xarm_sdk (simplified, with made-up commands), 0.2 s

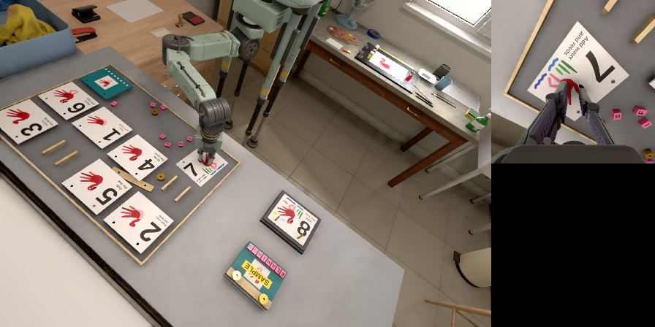R 739 229 820, -5 -2 -100, 59 -80 -2, 20. Base. Camera 1180 486 1554, -58 -14 -80, -56 79 26
arm.set_servo_cartesian([738.6, 228.6, 820.0, -179.1, 3.3, 36.5])
arm.set_gripper_position(141)
base.move(0.0, 0.0, 0.0)

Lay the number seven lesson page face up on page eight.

arm.set_servo_cartesian([729.4, 228.0, 821.5, -178.7, 5.0, 32.0])
